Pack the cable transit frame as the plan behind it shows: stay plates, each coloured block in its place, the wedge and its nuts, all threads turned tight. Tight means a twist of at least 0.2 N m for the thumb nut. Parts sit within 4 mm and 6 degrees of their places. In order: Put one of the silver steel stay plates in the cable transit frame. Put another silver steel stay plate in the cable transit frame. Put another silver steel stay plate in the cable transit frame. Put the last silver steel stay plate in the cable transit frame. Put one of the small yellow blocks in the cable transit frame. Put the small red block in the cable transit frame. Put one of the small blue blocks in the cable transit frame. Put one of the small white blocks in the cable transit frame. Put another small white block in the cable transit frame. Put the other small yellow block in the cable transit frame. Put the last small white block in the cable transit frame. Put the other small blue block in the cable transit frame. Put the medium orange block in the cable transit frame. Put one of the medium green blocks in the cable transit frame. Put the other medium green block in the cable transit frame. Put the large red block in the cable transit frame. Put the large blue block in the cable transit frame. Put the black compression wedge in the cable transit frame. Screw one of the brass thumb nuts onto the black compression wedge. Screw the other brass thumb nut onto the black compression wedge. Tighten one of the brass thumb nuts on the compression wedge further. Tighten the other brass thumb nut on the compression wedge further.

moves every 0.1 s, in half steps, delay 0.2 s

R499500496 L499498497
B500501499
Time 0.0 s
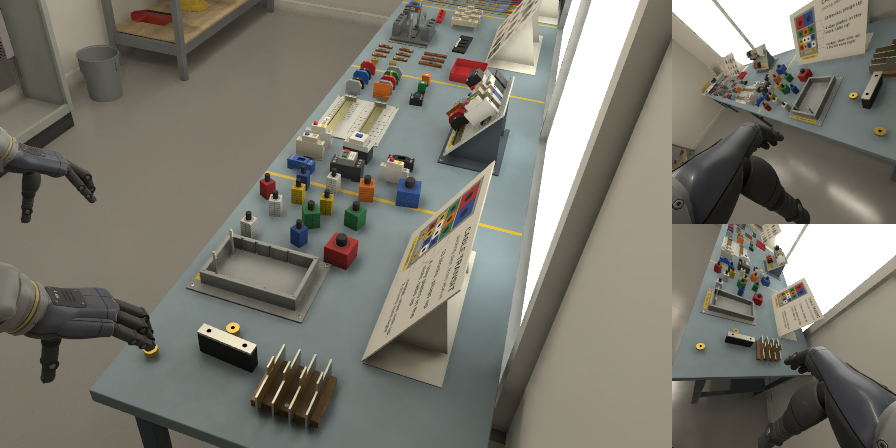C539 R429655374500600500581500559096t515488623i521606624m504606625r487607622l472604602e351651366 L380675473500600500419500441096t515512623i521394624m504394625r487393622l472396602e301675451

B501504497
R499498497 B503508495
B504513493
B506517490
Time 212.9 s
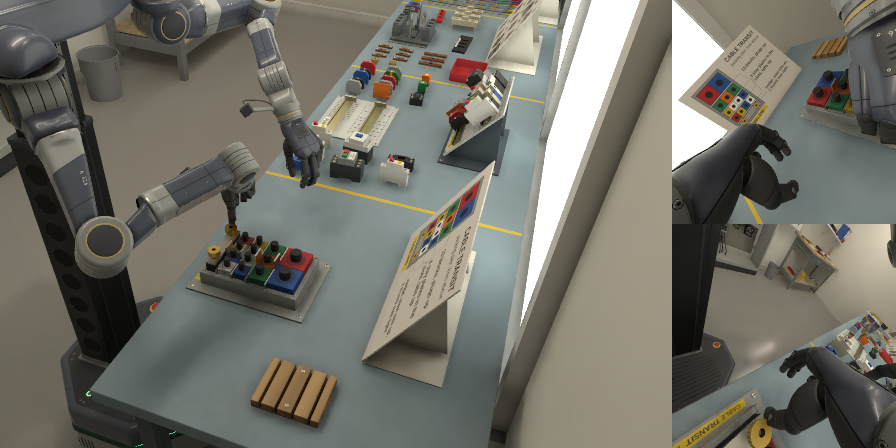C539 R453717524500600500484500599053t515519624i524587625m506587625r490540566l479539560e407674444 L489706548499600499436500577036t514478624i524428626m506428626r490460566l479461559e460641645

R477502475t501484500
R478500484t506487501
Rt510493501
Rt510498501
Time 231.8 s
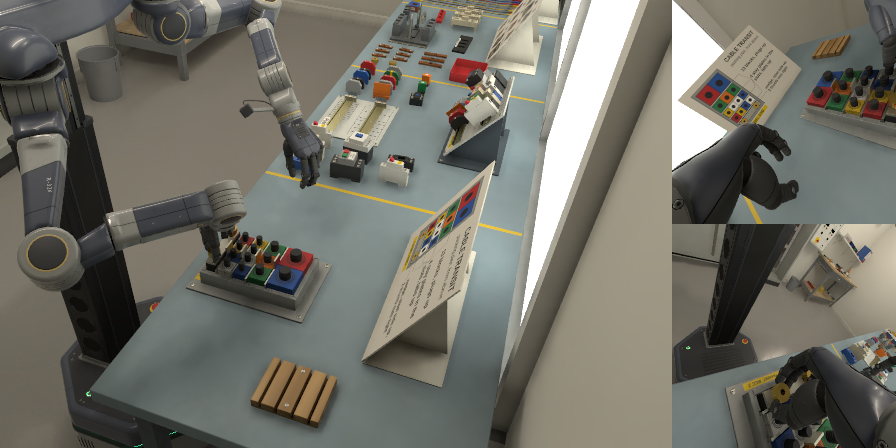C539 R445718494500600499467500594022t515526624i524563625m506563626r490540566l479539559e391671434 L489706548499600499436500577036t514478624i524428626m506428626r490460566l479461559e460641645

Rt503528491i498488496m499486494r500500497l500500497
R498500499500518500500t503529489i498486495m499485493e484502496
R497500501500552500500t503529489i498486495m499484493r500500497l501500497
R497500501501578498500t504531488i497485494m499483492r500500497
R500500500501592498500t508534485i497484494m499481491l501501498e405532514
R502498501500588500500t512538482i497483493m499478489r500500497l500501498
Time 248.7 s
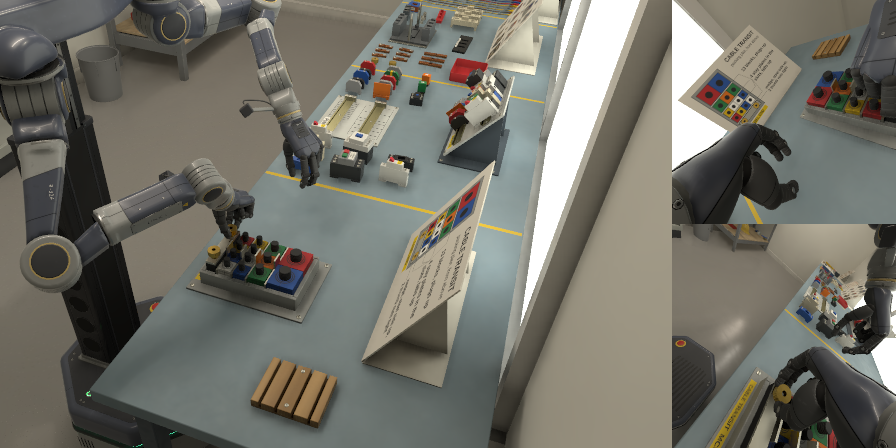C539 R451718513500600500540500592017t510529624i523559625m507563625r490540558l479540553e384680439 L489706548499600499436500577036t514478624i524428626m506428626r490460566l479461559e460641645

Rl500501499
hold
Rt513537483i496482492r499502499
Rt511531488i497485494m500481491r500501500
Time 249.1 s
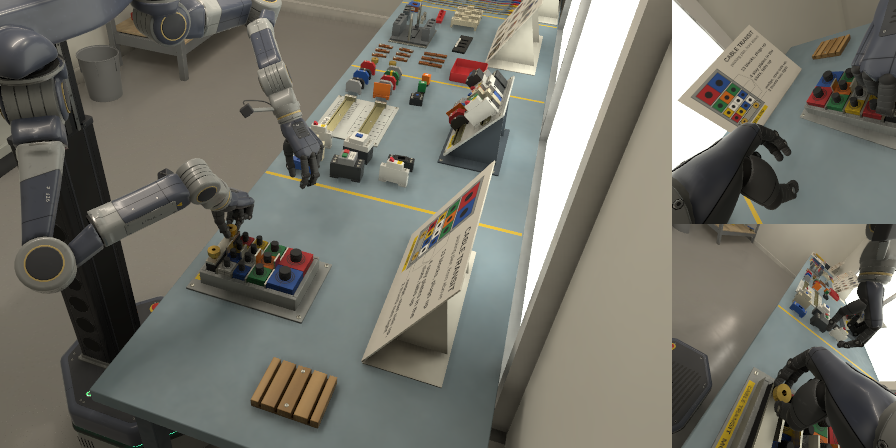C539 R451718513500600501541499591016t510529623i524558625m505563625r490541556l478542551e384680439 L489706548499600499436500577036t514478624i524428626m506428626r490460566l479461559e460641645

Rt504512497i499494498m500493497
Rt499500500i500501500m500501500r500499500
Rt499498500i499502500m499502500r500499500
Rt500497500i499503500m499503500
Rt500496500i499503500m499503500
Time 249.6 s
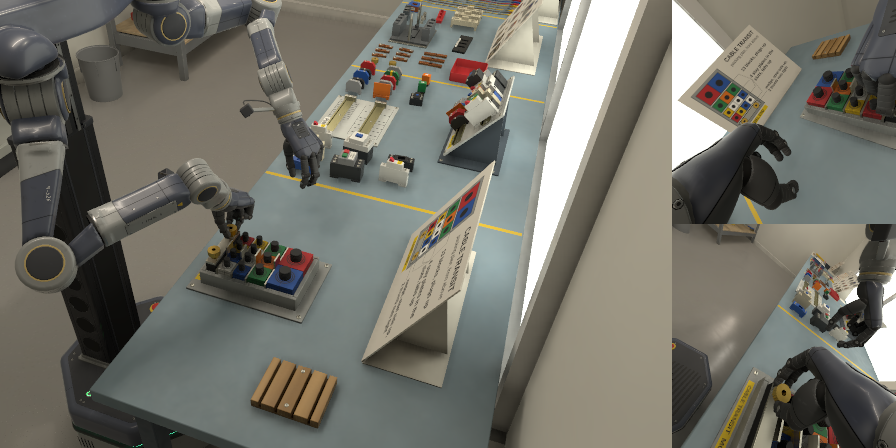C539 R451718513500600501541499591020t510528624i525560625m506565626r490542556l478542551e384680439 L489706548499600499436500577036t514478624i524428626m506428626r490460566l479461559e460641645

Rt502496500i500508500m500505500r500499502l500499501
Rt504498501i499509500m501503500r500499506l501498505
Ri499505500r500499505l500498504
Rt503501500l501498504
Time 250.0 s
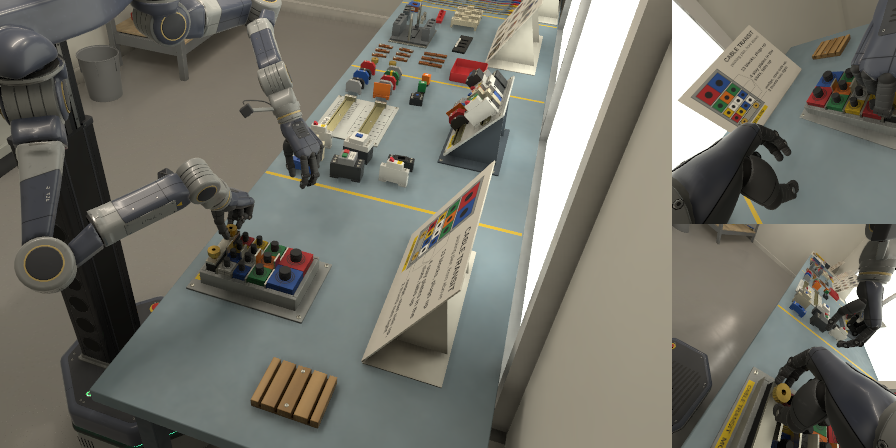C539 R451718512500600500542499591029t511523624i524566625m505569626r490541557l478541552e384680439 L489706548499600499436500577036t514478624i524428626m506428626r490460566l479461559e460641645

R497498501500498500500t502501500i500499500r500500502l501498503
R497500501500484500500r500500502
R498500499498466499500r500500502l500500502
R498500499500446500500r500500502
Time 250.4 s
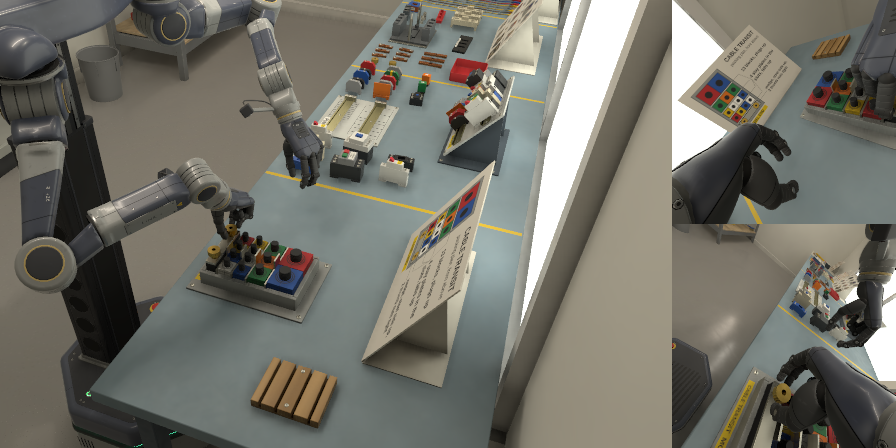C539 R451718512500600500537500593031t515524624i524569625m506570626r490540563l479538557e385680439 L489706548499600499436500577036t514478624i524428626m506428626r490460566l479461559e460641645

R498500499500430500500r500500502
R500498500500422500500l500501501
R499498502500422500500r500500501
R497498501500450500500e552476508
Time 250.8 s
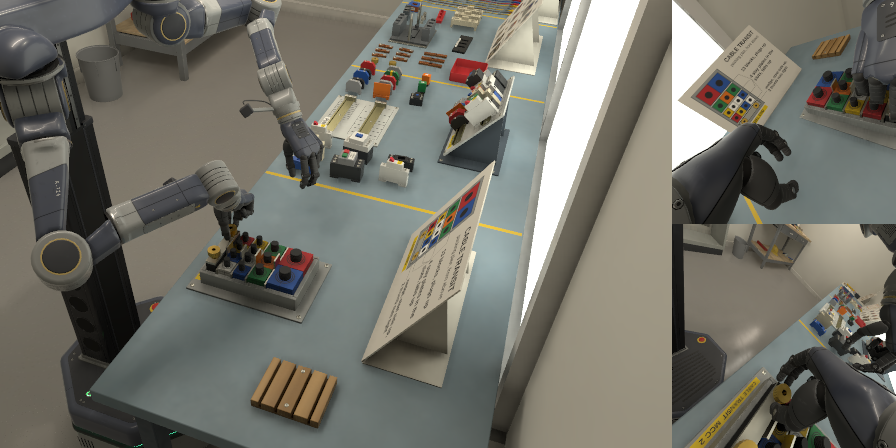C539 R451718512500600500496500600030t515524624i524569625m506570626r490540565l479538559e399674439 L489706548499600499436500577036t514478624i524428626m506428626r490460566l479461559e460641645

R497498501500482500500
hold
hold
hold
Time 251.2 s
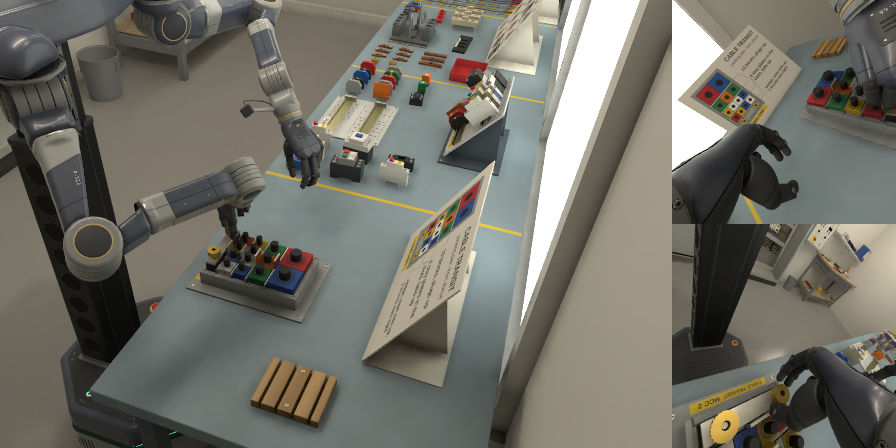C539 R451718513500600500466500594030t515524624i524569625m506570626r490540566l479539559e406671440 L489706548499600499436500577036t514478624i524428626m506428626r490460566l479461559e460642645

R498500499
hold
R498502499
hold
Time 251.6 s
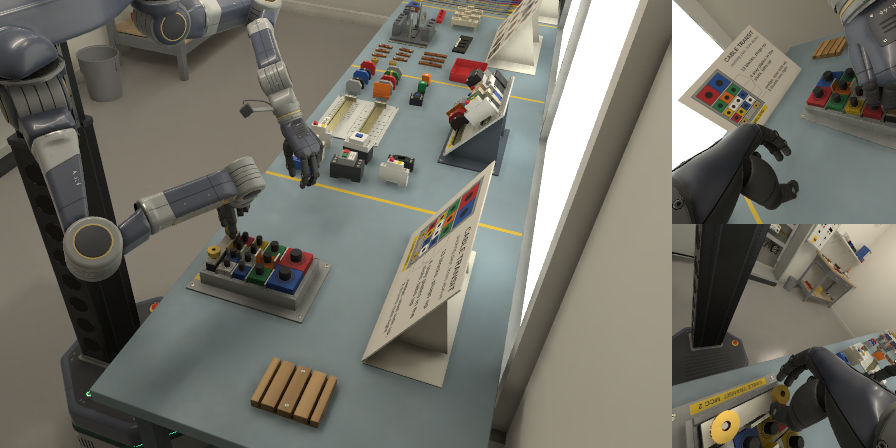C539 R451718512500600500467500594030t515524624i524569625m506570626r490540566l479539559e405671440 L489706548499600499436500577036t514478624i524428626m506428626r490460566l479461559e460642645

hold
hold
Rt500505500i500496500m500494499
hold
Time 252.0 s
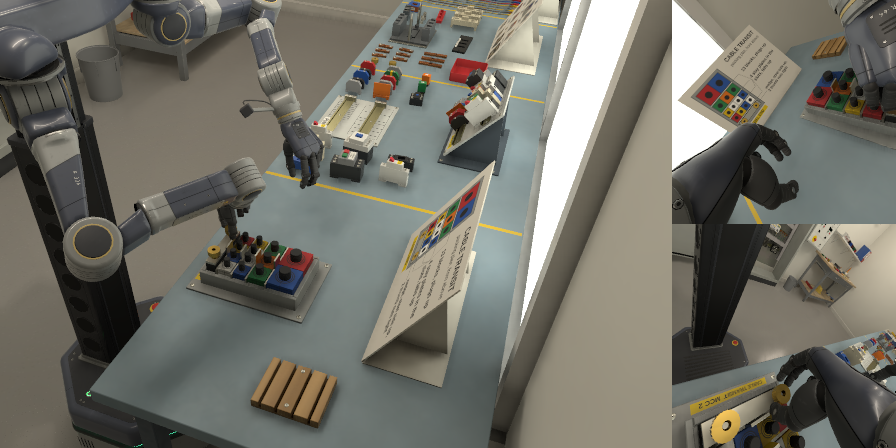C539 R451718512500600500467500594030t515524624i524569625m506570626r490540566l479539559e405671440 L489706548499600499436500577036t514478624i524428626m506428626r490460566l479461559e460642645

Rt500505500i500496500m500494500
Rt500499500i500496500m500495500
Ri500496500m500501500
Ri500495500
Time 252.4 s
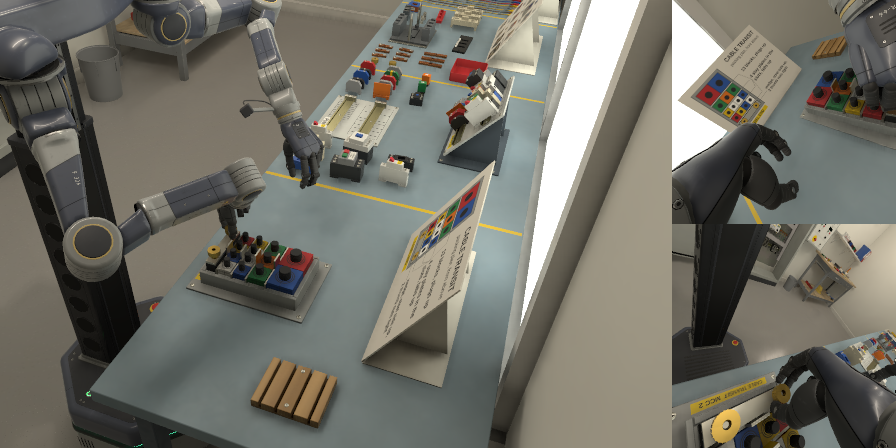C539 R451718512500600500467500594023t515526625i524565625m506564626r490540566l479539559e405671440 L489706548499600499436500577036t514478624i524428626m506428626r490460566l479461559e460642645

Ri500495500m500501500
Ri500495500
Rt501513497i499496498m500495498
Rt502522494i498492496m500491496r500500497l500500497
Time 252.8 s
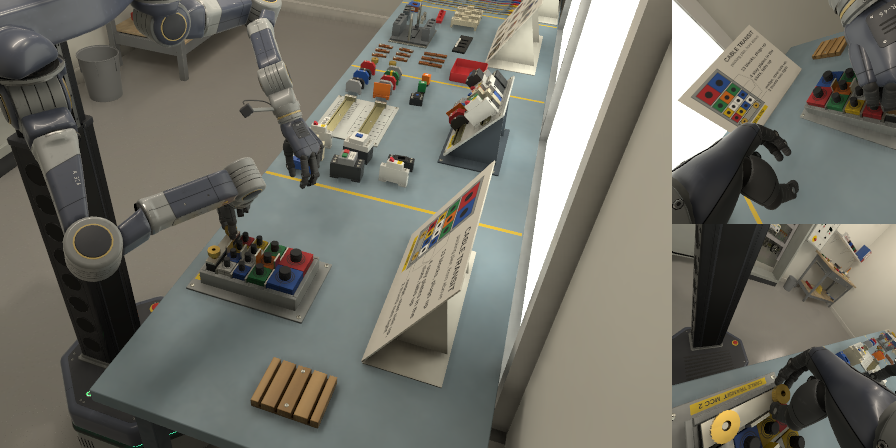C539 R451718513500600500467500594023t515525625i524561626m506565625r490540566l479539559e405671440 L489706548499600499436500577036t514478624i524428626m506428626r490460566l479461559e460642645

R499500497500514500500l501500497
R498498499500542500500t502523492i498489496m500491496r500500497
R497498501500564500500t503526491i498486495m499488495r500500497l501501498
R497498501501576498500t505530489i497485494m499486494l500500498e429526489
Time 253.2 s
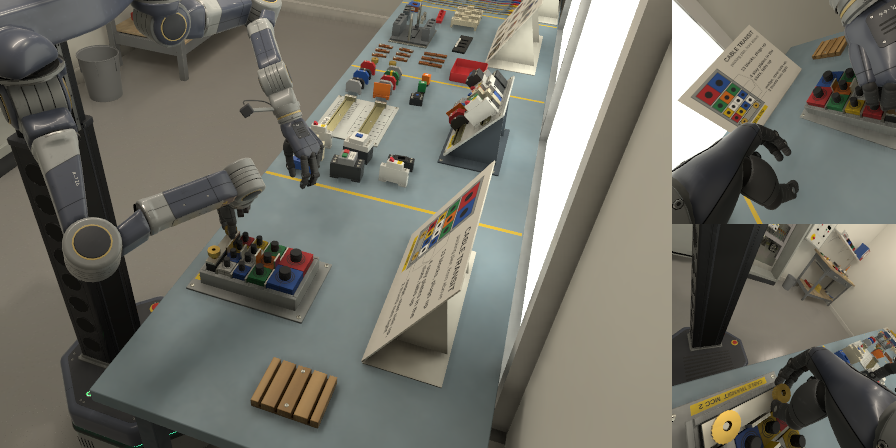C539 R451718512499600500475500597019t514528624i524561625m506563625r491540563l479539557e401673439 L489706548499600499436500577036t514478624i524428626m506428626r490460566l479461559e460642645

R498498499501574498500t509533486i497484493m499483492r500500497l500500498
R500498500500564500500t512537483i496484493m499481491r500500497l500500498
R502498501500546500500t515538482i496483493m498479490l500501498
R503496499501522498500r499501498l500501498
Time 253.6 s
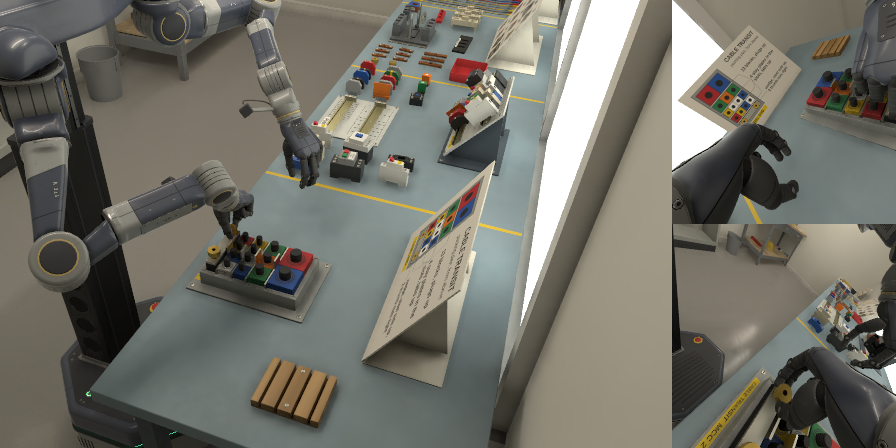C539 R451718512500600500532500595016t507530623i524557624m508565625r491540559l479540554e387678438 L489706548499600499436500577036t514478624i524428626m506428626r490460566l479461559e460642645

Ri497486493l500501498
hold
Rm501478489r500501499l500501499
hold
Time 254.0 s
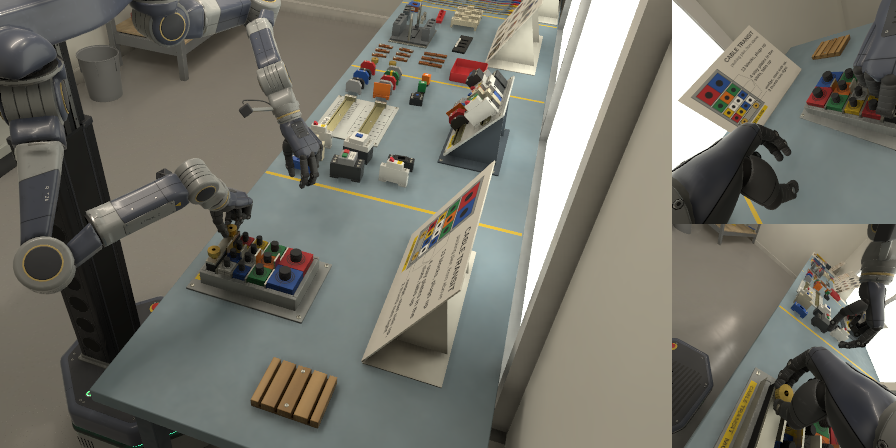C539 R450718513500600501541499591015t512530624i523557624m504565625r490541557l479541552e384680439 L489706548500600499436500577036t514478624i524428626m506428626r490460566l479461559e460642645

R505498498
R497500501500500500500t510537482i497484493r500501499
hold
hold
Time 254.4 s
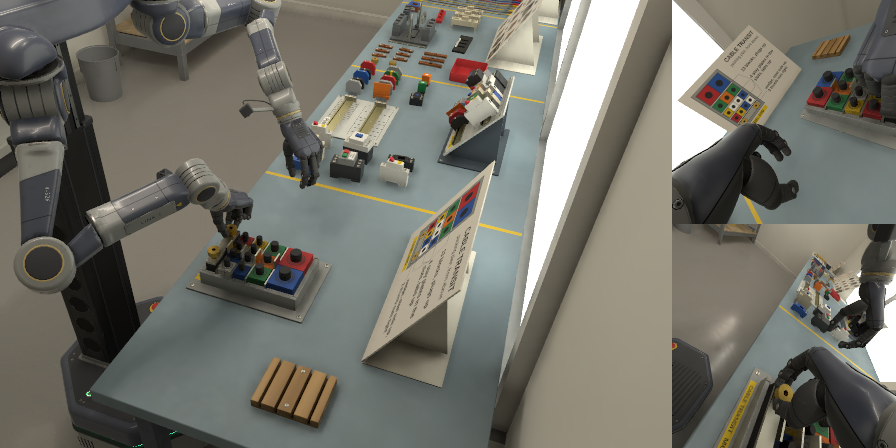C539 R451718513500600501541499591016t513530624i523557624m508565625r490541557l478542551e384680439 L489706548499600499436500577036t514478624i524428626m506428626r490460566l479461559e460642645

hold
hold
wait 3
Rt511537482i498485494m497477488r500501500
hold
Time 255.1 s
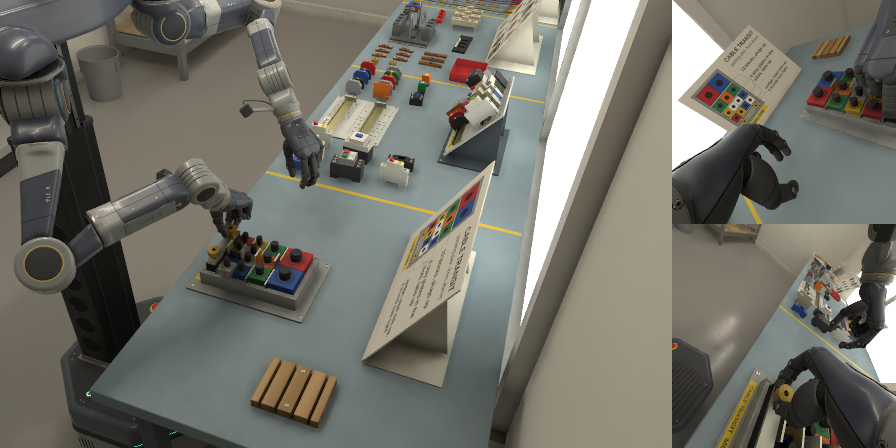C539 R451718513500600501540499591015t514530624i524557624m507564625r490543556l478542551e384680439 L489706548499600499436500577036t514478624i524428626m506428626r490460566l479461559e460642645

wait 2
Rt509532486i497488495m498480491
Rt499511497i499496499m499492497
Rt490481506i501504501m500504501
Rt490479505i501505501m500506501
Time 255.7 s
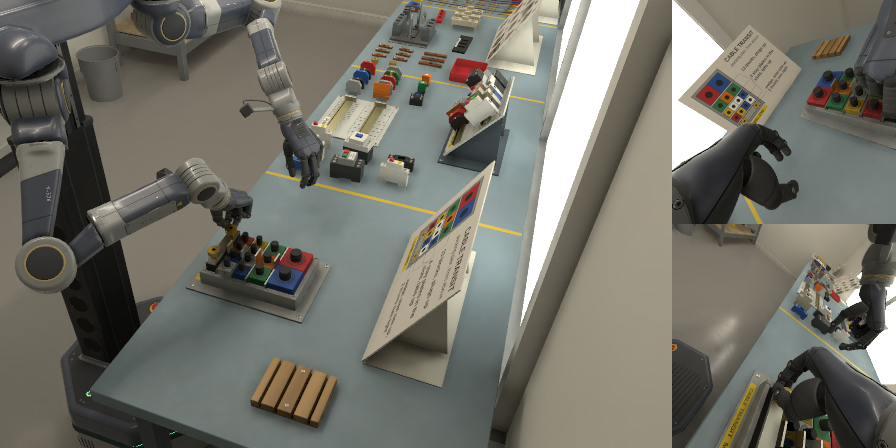C539 R451718514500600501540499591000t525548618i523555624m507560624r490543556l478542551e385680439 L489706548499600499436500577036t514478624i524428626m506428626r490460566l479461559e460642645

Rt490478504i501505500m501507501
Rt490478504i501505500m501506500
Rt490475506i500509501m500505501r500499502l500498502
Rt489472506i500508501m499502500r500498506l501497503
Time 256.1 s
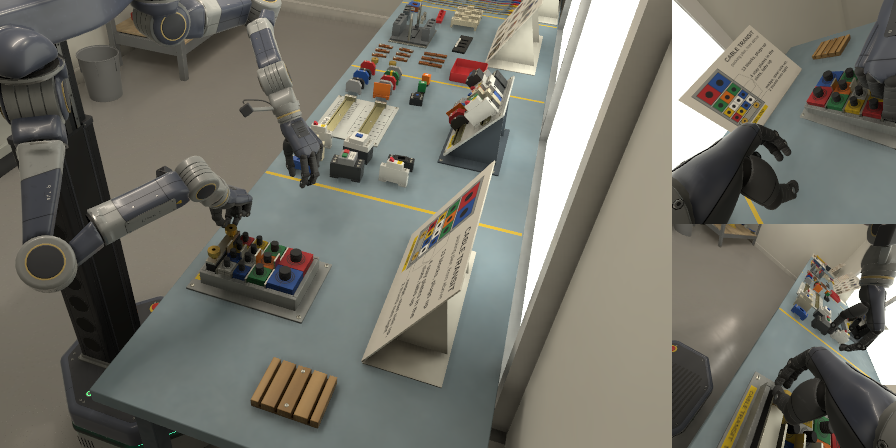C539 R450717515500600501541499591006t523543618i524561624m508567625r490543556l478542551e385680439 L489706548500600499436500577036t514478624i524428626m506428626r490460566l479461559e460642645

Rt487470507r500499505l500498505
Rt486468506r500499503
R498502493500498500500t493488501r500500502l500500502
R498498499500488500500t502506500m500500501r500500502l501500502
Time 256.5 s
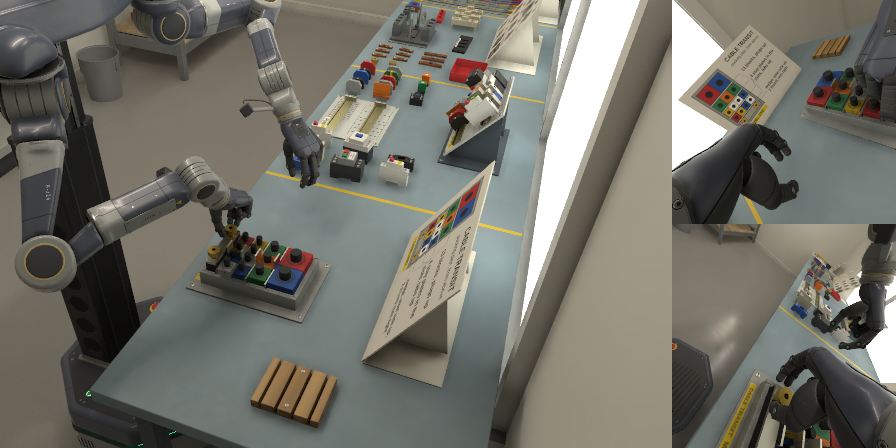C539 R451718513500600501541500591039t511515625i524569625m507569625r490541561l478539556e384680439 L489707548499600499436500577036t514478624i524428626m506428626r490460566l479461559e461642645

R502496501498470499500t505512500r500500502
R502498501498448499500t505511499r500500502
R503498499500430500500r500500502l500500502
R501498498502422501500
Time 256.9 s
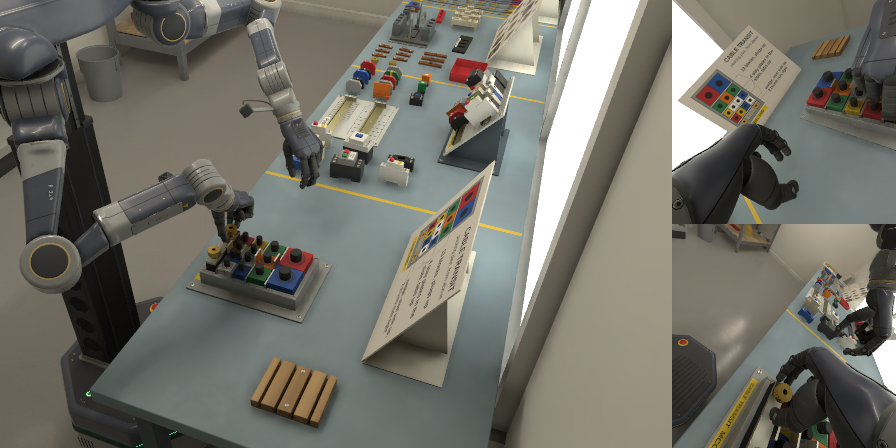C539 R451718512500600499520501598032t514522625i524569625m507569626r490541564l479539558e390677438 L489706548500600499436500577036t514478624i524428626m506428626r490460566l479461559e460642645

R498498499500422500500r500499501
R497500501500446500500r500499501
hold
R496498501501496498500
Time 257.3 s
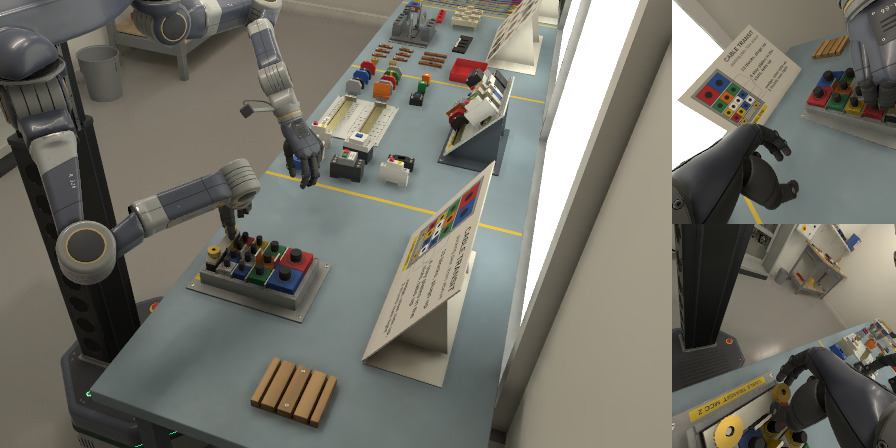C539 R451718512500600500468500595029t515525624i524569625m507569626r490540566l479539559e405671440 L489707548499600499436500577036t514478624i524428626m506428626r490460566l479461559e460642645

R496498499
hold
Rt500501501i500497500m500497500
Rt500504501i500495500m500494500
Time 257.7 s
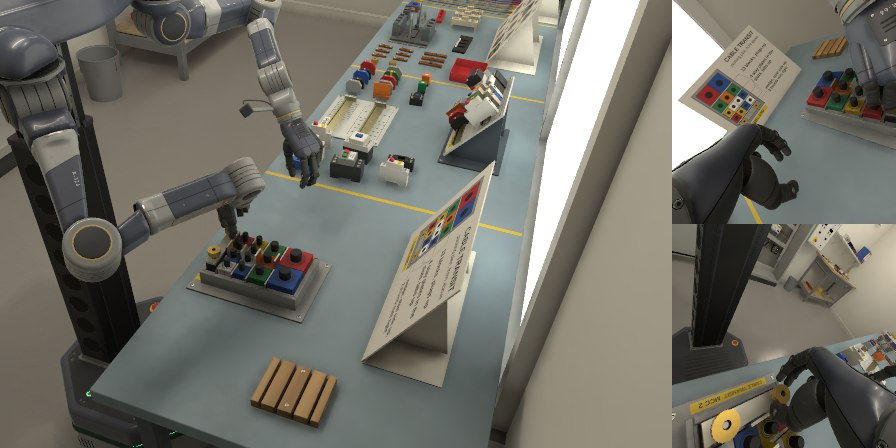C539 R451718512500600500466500594030t515524624i524569625m507569626r490540566l479539559e405671440 L489706548499600499436500577036t514478624i524428626m506428626r490460566l479461559e460642645

Rt500504500i500495500m500494500
Rt500506500i500494500m500494500
Rt500501500i500494500
Rt500501499i500494500m500499499
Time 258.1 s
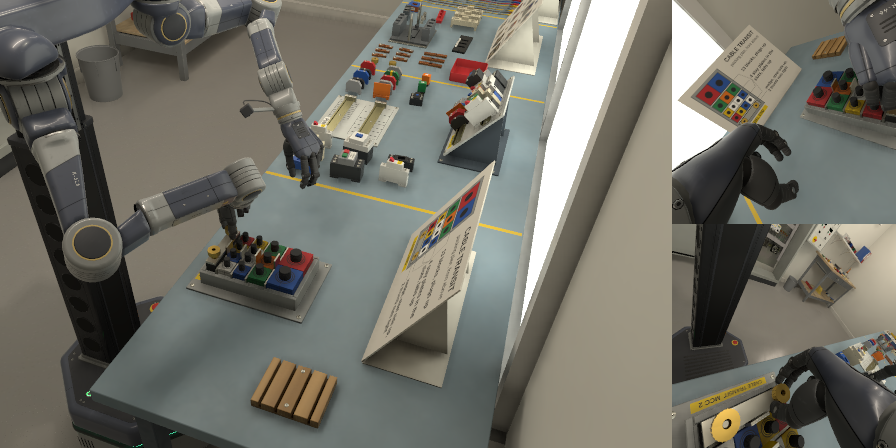C539 R451718512500600500466500594022t515526625i524563626m507564626r490540566l479539559e405671440 L489706548499600499436500577036t514478624i524428626m506428626r490460566l479461559e460642645

Rt501515496i499494498m499493497r500500499
Rt503531489i497488495m499486493r500500497l500501498
R498500499500502500500t504537485i497485493m499482492l501500497
R497500501500524500500t503531488i498487495m499485493r500500497l501501497e480502491
R497498501500554500500r500500497l501501498
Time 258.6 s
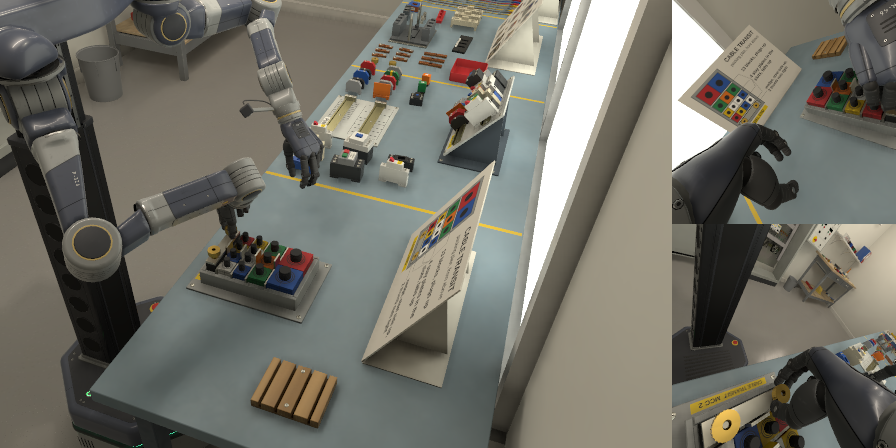C539 R451718512500600500466500594018t515528624i524560625m506563625r490540564l479539558e405672440 L489706548499600499436500577036t514478624i524428626m506428626r490460566l479461559e460642645

R498498499500572500500t504532487m499483492l500500498
R500500500500578500500t507536484i496486494m499480490r500500497l500500498
R502498501500570500500t511538482i496485493m498477489l500500498e441522498
R500498500500558500500t514539481i496483492m497476488r500500497l500501498
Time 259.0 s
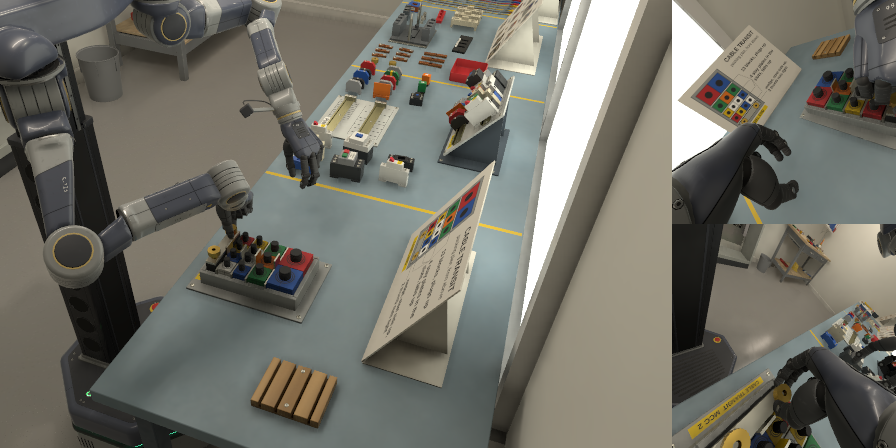C539 R451718512500600500507500600017t509530624i525559625m507564626r491540561l479540555e392676438 L489706548499600499436500577036t514478624i524428626m506428626r490460566l479461559e460642645

R502498501501536498500r499501498l500501498
Rt517538481m503479489l500501498
Rt517538481i494481491r500501499
hold
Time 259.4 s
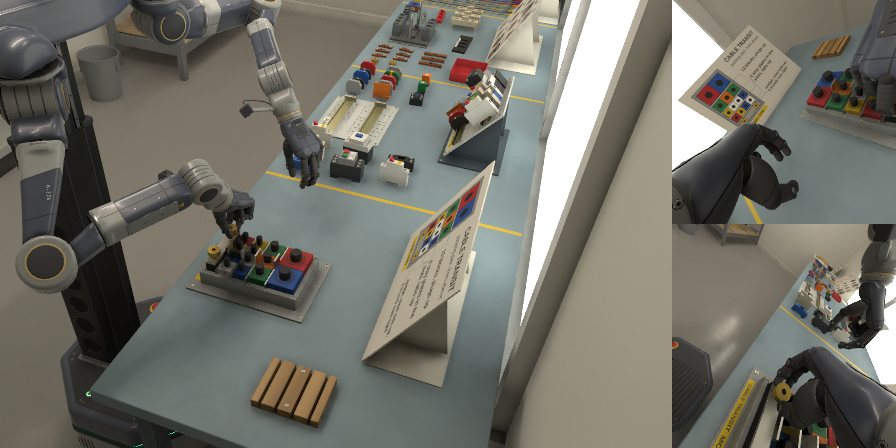C539 R452718512501600501541499591015t509531623i527560625m510562625r490540558l479541553e385679439 L489707548499600499436500577036t514478624i524428626m506428626r490460566l479461559e460641645

Ri493479490r500501499l500501499
Rt515539481
R496498501500500500500
Rt517539480r500501499
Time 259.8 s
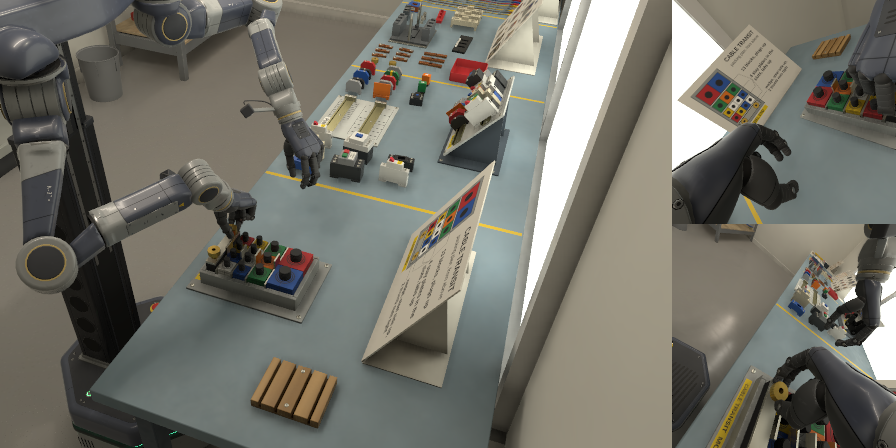C539 R453718512501600500542499591016t510531624i523562625m510562625r490541557l478542551e385679439 L489706548499600499436500577036t514478624i524428626m506428626r490460566l479461559e460641645

hold
R491500501m496482491r500501499
Rt514539481i500477490m496483491
Rt506519494i501488497m500495498
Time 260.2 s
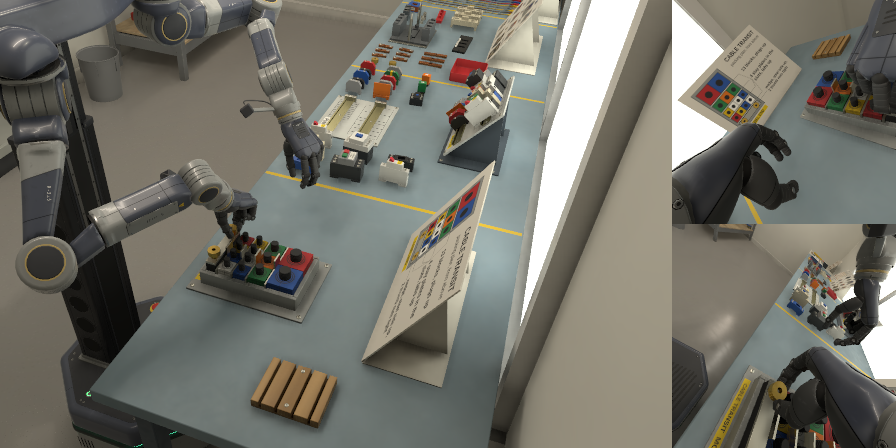C539 R453718512502600501542499591016t513530624i520563625m509559624r490542556l478542551e385679439 L489706548499600499436500577036t514478624i524428626m506428626r490460566l479461559e460641645

Rt498498500i500498500m504509504
Rt498496500i498499499m504514506
Rt498495500i499500499m503514505
Rt499494500i499501499m503515504
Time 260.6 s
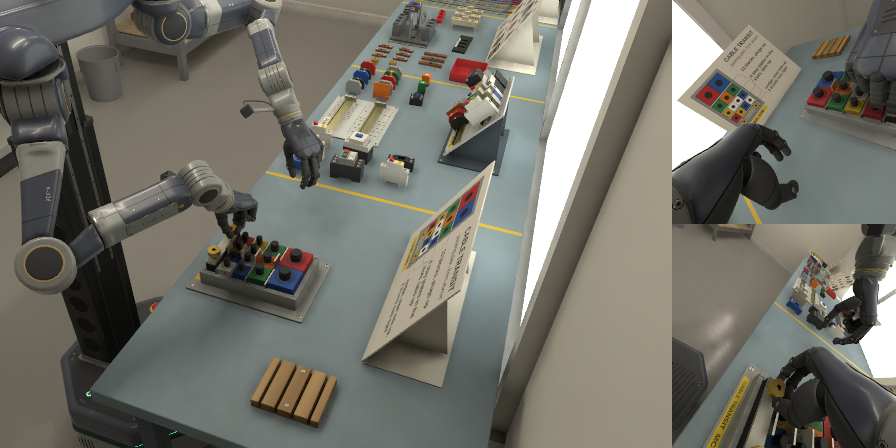C539 R454718511502600500543499590012t514531624i521567626m506549620r490543556l478542551e384679438 L489706547499600499436500577036t514478624i524428626m506428626r490460566l479461559e460641645

Rt500492501i499504500m502519505r500499502l500499502
Rt501493501i501504499m501522505r500498506l500499503
Ri501501500m500519504r500499505l501498506
Rt501499500i502498500m499505501r500499503l500499503
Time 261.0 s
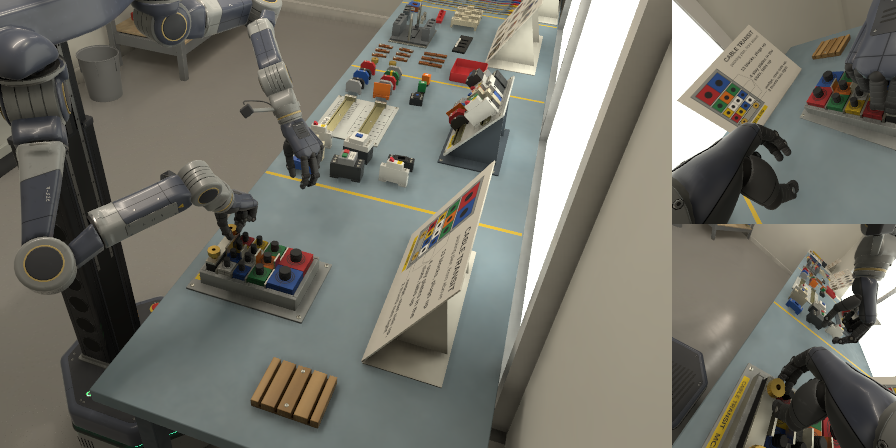C539 R453718512501600501543499590031t514524624i521571626m508568625r490541558l478541553e385679439 L489706548499600499436500577036t514478624i524428626m506428626r490460566l479461559e460642645

Rt501502500m499497500r500500502l501498503
R498500499499488502500m499494499r500500502l501499503
R493498502499472502500r500500502l501499503
R493498502499452502500i501500500r500500502
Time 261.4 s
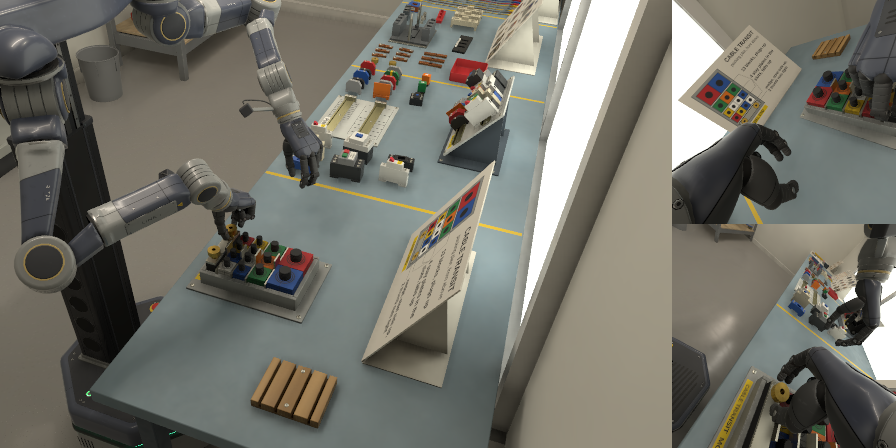C539 R452718512500600500539500592032t515524624i523569625m507571625r490541562l479539557e386679438 L489706548499600499436500577036t514478624i524428626m506428626r490460566l479461559e460641645

R496500501500432500500m500499500r500500502l500500501
R497500501500422500500r500500502
R497498501500420500500
R498498499500440500500
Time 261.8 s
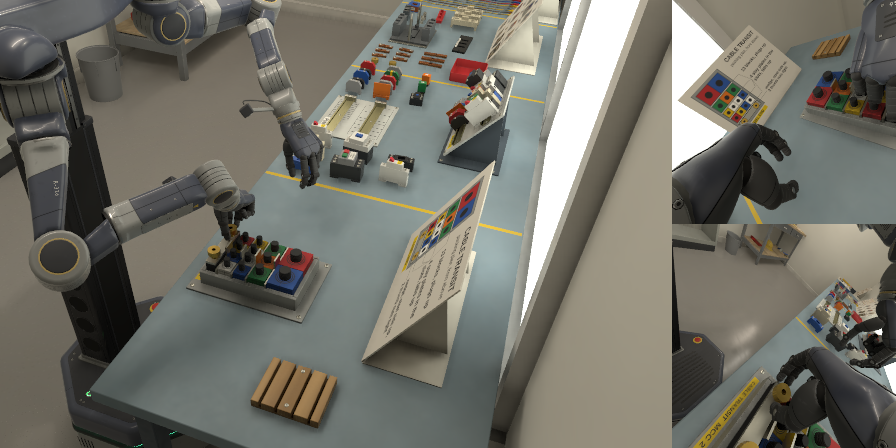C539 R451718512500600500501500600030t515524624i524569626m507569625r490541564l479539559e398674438 L489706548499600499436500577036t514478624i524428626m506428626r490460566l479461559e460641645

R498498499500474500500r500500501
hold
hold
Ri500499500
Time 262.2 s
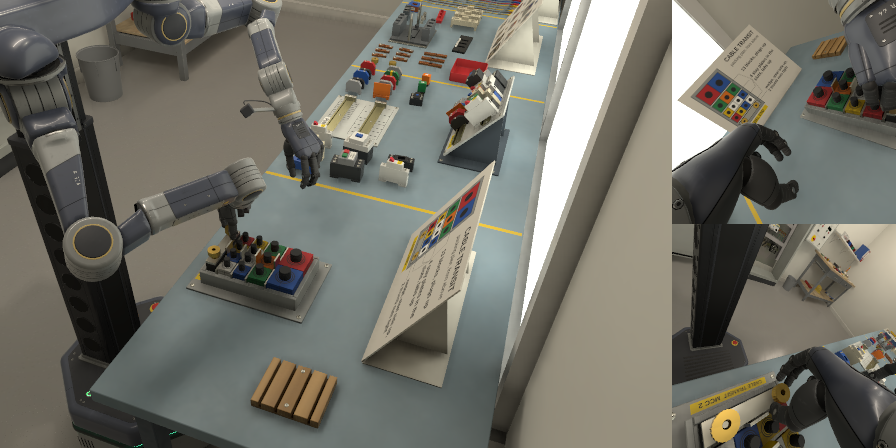C539 R452718512500600500467500594030t515524624i524569626m507569625r490541566l479539559e405671440 L489706548499600499436500577036t514478624i524428626m506428626r490460566l479461559e460641645

Rt500505500i500494500m500496500
hold
Ri500494500m500496500
Rt500499500i500494500m500496500
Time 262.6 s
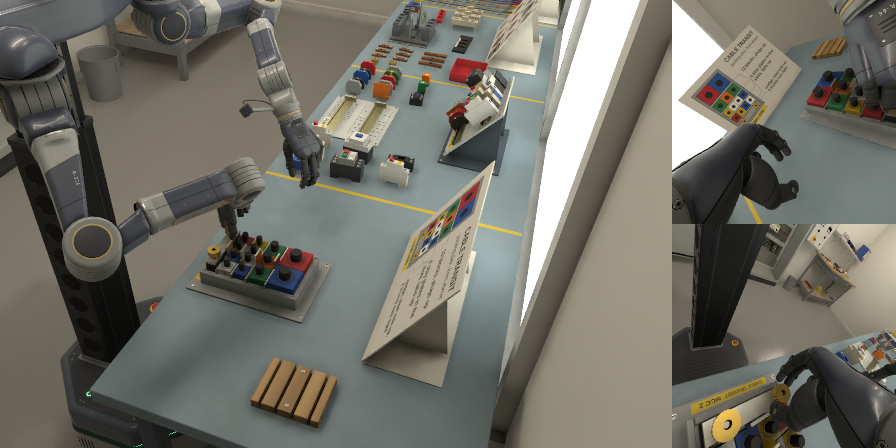C539 R451718512500600500467500594026t515526624i524566626m507567625r490541566l479539559e405671440 L489706548499600499436500577036t514478624i524428626m506428626r490460566l479461559e460641645

Ri500494500m500495500
Rt501509498i499495499m500497499
Rt502526492i498490496m499491496r500500497l500500498
Rt504540483i497484492m499485492
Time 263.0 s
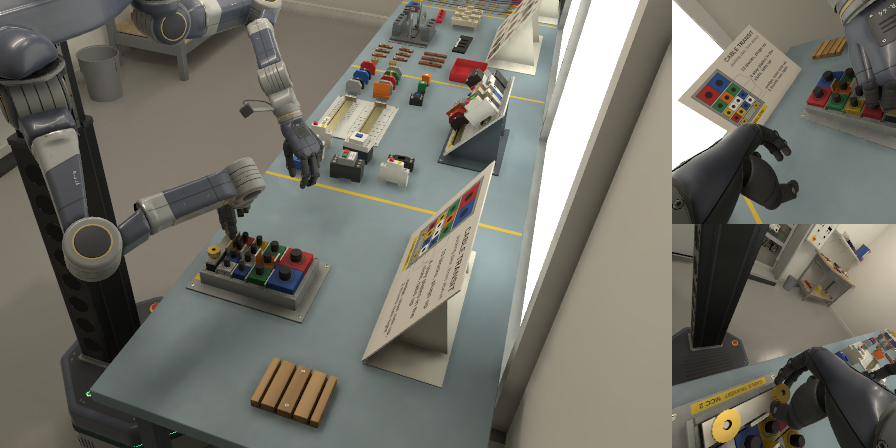C539 R451718512500600500467500594022t515525625i524561626m507563626r490541566l479539559e405671440 L489706548499600499436500577036t514478624i524428626m506428626r490460566l479461559e460641645

R498500499501518498500t505541480i496481491m499483491l501500497e486500493
R499500502501546498500t504540481i496480492m499481491r500500497
R499498502500568500500i496481492l501501497
R501498503500578500500t507539481m499479490r499500497
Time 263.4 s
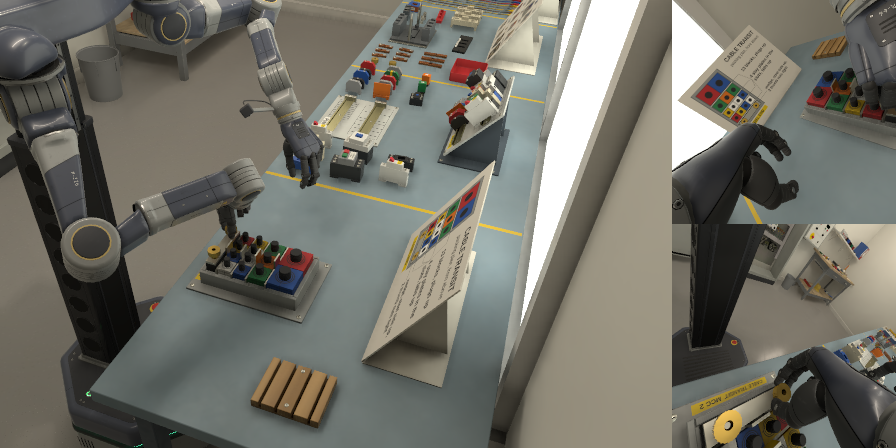C539 R451718512500600500477500597017t514530624i524560625m507564625r491541563l479539557e401672438 L489706548499600499436500577036t514478624i524428626m506428626r490460566l479461559e460641645

R502500501501574498500t511540480i496484493r499500497l500500498e436524496
R504498501501564498500t514539481m498478489l500500498
R504498499501542498500t518539481m495476489r500501497l500500498
R504498499500520500500
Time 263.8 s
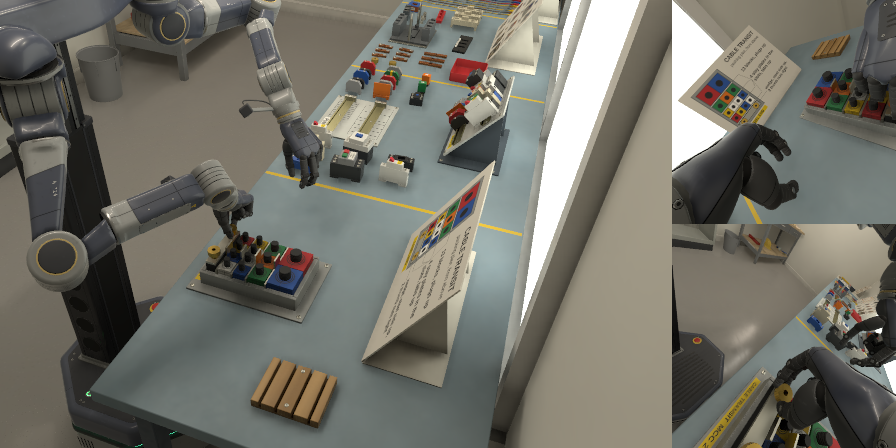C539 R451718512500600500534500594014t505531623i526556624m511565625r490540559l479540554e387677437 L489706548499600499436500577036t514478624i524428626m506428626r490460566l479461559e460642645

Rt521539481m494476488l500501499
hold
Rt523540480m493475487r500501499l500501499
hold
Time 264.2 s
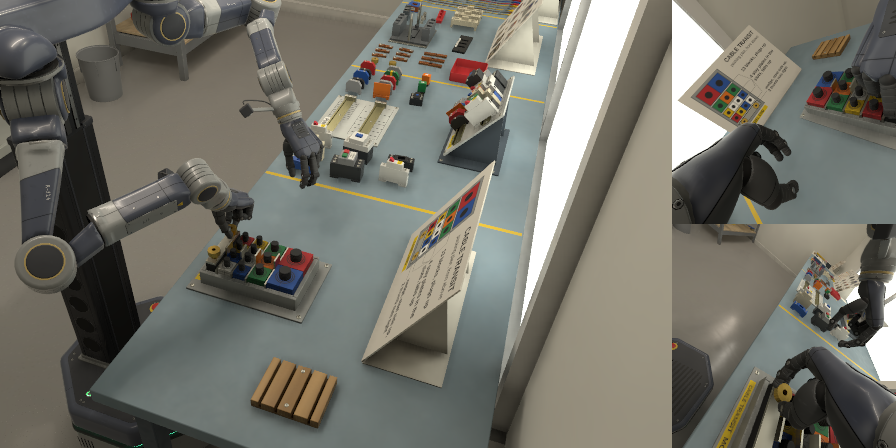C539 R451718512499600500541500591014t505531623i526556624m512565625r490541557l479540552e385678438 L489706548499600499436500577036t514478624i524428626m506428626r490460566l479461559e460641645

R498500499500500500500t524540479r500501499l500501499
Ri494484493m498477488r500501499
hold
hold
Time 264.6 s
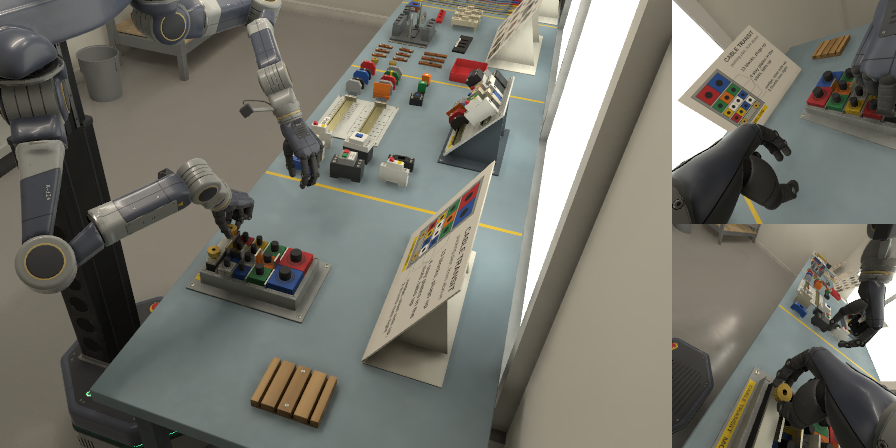C539 R451718512499600501540500591015t507531623i526557624m506565625r490542556l478541551e385678438 L489706548499600499436500577036t514478624i524428626m506428626r490460566l479461559e460641645

R497500501i496481491m495476487
hold
R498498499500500500500
R496498501
